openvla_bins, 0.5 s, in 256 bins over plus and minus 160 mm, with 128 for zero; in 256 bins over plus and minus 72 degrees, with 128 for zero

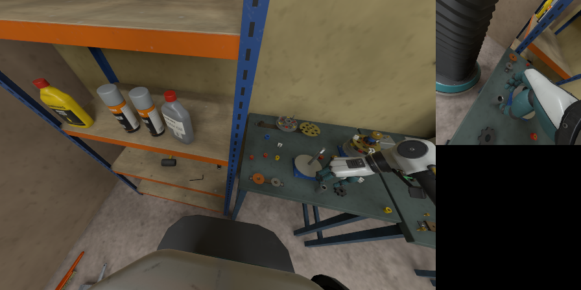R 418 143 546, -1 64 77, -97 -19 15, 36, tips 15 21 124, 23 73 125, 6 73 126, -10 40 67, -21 40 59. Base. Head 9 51. Camera 604, -1 -61 -79

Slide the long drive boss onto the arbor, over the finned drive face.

128 131 131 128 128 127 99 128 128 128 128 128 128 128 128 128 128 128 128 128 128 128 128 128 128 128 128
